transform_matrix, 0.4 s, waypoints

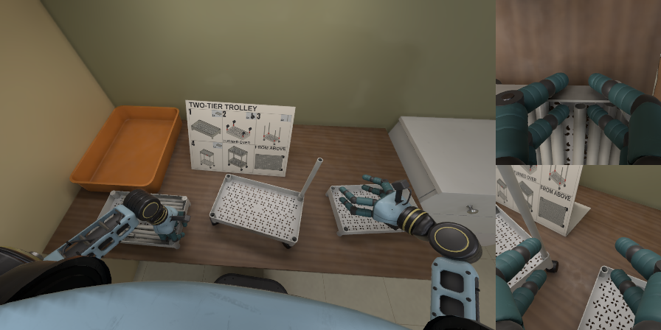R 417 -260 245, 71 49 -50, 57 -82 1, 70, tips 19 -43 131, 19 43 131, -19 43 131, -19 -43 131. L 284 283 45, 1 -14 -99, -100 -6 0, 18, tips 18 17 131, 19 -17 131, -19 -17 131, -19 17 131. Base. Head 8 56. Camera 121 10 749, 55 8 -83, 14 -99 0
right matrix: 0.406 0.573 0.711 0.417 0.291 -0.819 0.494 -0.260 0.866 0.006 -0.500 0.245; gripper: 0.070; thumb: 0.019 -0.043 0.131; index: 0.019 0.043 0.131; middle: -0.019 0.043 0.131; ring: -0.019 -0.043 0.131
left matrix: 0.064 -0.998 0.010 0.284 -0.988 -0.064 -0.138 0.283 0.138 -0.001 -0.990 0.045; gripper: 0.018; thumb: 0.018 0.017 0.131; index: 0.019 -0.017 0.131; middle: -0.019 -0.017 0.131; ring: -0.019 0.017 0.131
base: 0.000 0.000 0.000
head: 0.140 0.977

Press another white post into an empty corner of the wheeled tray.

right matrix: 0.407 0.573 0.711 0.417 0.291 -0.819 0.494 -0.260 0.866 0.006 -0.500 0.245
left matrix: 0.065 -0.998 0.012 0.283 -0.987 -0.066 -0.143 0.283 0.144 -0.003 -0.990 0.044; gripper: 0.006; thumb: 0.018 0.010 0.131; index: 0.019 -0.010 0.131; middle: -0.019 -0.012 0.131; ring: -0.019 0.011 0.131
